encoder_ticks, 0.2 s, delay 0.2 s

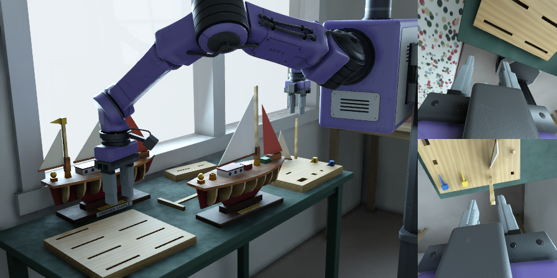R joints 126 68 27 74 -45 -80 -64, 491 -564 233, -1 1 -100, 99 -16 -1, 34. L joints 136 62 13 92 -49 -67 30, 477 480 212, 0 0 -100, 4 -100 0, 45. Torso joints 832. Base. Camera -268 1235 598, 53 -81 -24, -84 -55 -2
3482,2817,2356,2891,1539,1141,1322,34,3593,2754,2196,3092,1487,1291,2386,45,832,0,0,2048

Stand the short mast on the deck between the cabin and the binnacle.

3430,2798,2368,2840,1556,1173,1274,34,3592,2753,2197,3091,1488,1290,2386,45,832,0,0,2048
